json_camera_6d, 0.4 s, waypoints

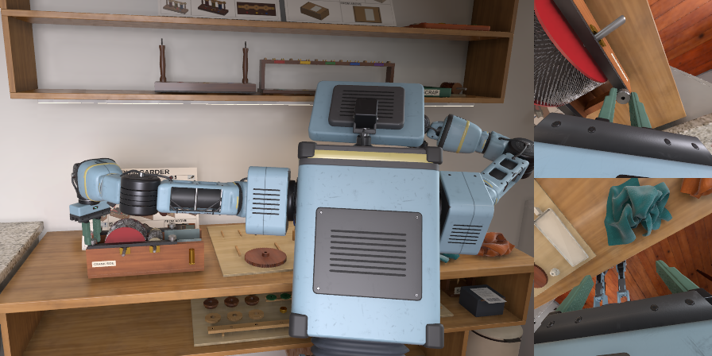R 486 29 1505, -2 97 24, 99 5 -9, 110. L -538 189 1385, -3 97 24, -52 19 -83, 23. Base. Camera 654, 2 -97 -24
{"right": {"position": [0.486, 0.029, 1.505], "rotation": [0.098, -0.235, 0.967, 0.995, 0.047, -0.090], "gripper": 0.110}, "left": {"position": [-0.538, 0.189, 1.385], "rotation": [0.854, 0.154, -0.496, -0.519, 0.192, -0.833], "gripper": 0.023}, "base": [0.000, 0.000, 0.000]}

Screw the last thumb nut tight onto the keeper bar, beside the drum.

{"right": {"position": [0.486, 0.030, 1.505], "rotation": [0.098, -0.234, 0.967, 0.995, 0.046, -0.090], "gripper": 0.110}, "left": {"position": [-0.538, 0.189, 1.384], "rotation": [0.133, 0.242, -0.961, -0.991, 0.000, -0.137], "gripper": 0.019}, "base": [0.000, 0.000, 0.000]}
